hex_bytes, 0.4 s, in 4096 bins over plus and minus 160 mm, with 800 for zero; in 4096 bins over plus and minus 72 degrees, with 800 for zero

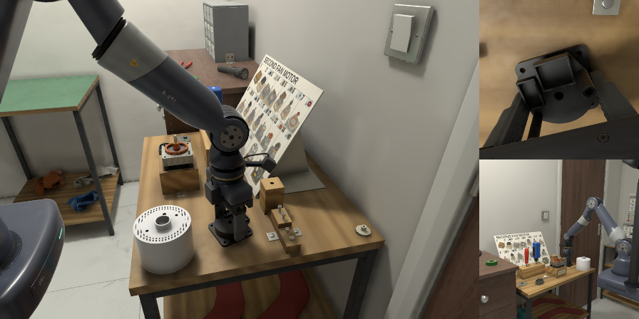R -26 446 502, 0 100 1, 51 0 -86, 68. Base. Camera 468, -1 50 87, 100 1 0

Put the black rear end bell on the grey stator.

8047F576F8007FC7F27CD800800800
